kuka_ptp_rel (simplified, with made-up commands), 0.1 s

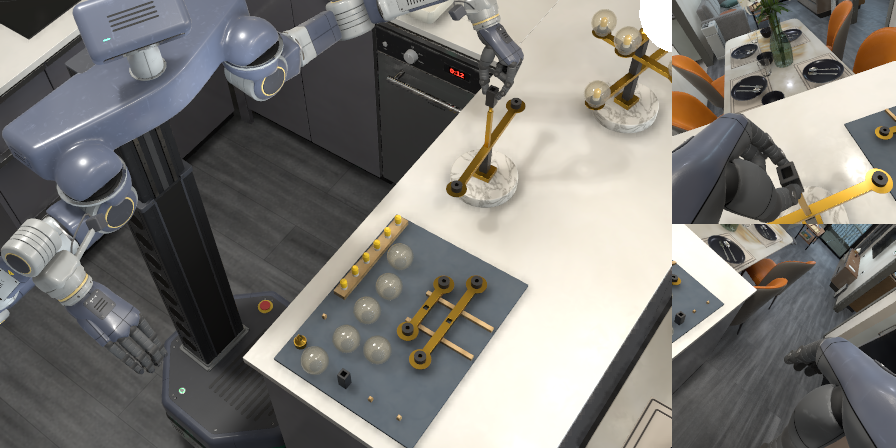R joints 91 86 -37 111 98 -105 12, 341 -369 393, 1 0 -100, 99 15 1, 96, tips 15 -12 123, 21 106 124, 4 106 125, -13 107 122, -28 104 102. L joints 86 81 -56 67 96 -85 -8, 452 534 302, 4 -38 -92, -99 -11 0, 6, tips 15 -33 124, 15 -62 125, 6 -45 63, -10 -43 56, -22 -42 50. Torso joints 704. Base. Camera 1111 -613 1614, -43 41 -80, 76 64 -8

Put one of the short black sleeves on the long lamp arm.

L: PTP_REL {A1 0.10, A2 -0.51, A3 -0.13, A4 0.23, A5 -0.28, A6 0.24, A7 -0.16}
L: GRIP(0.0)
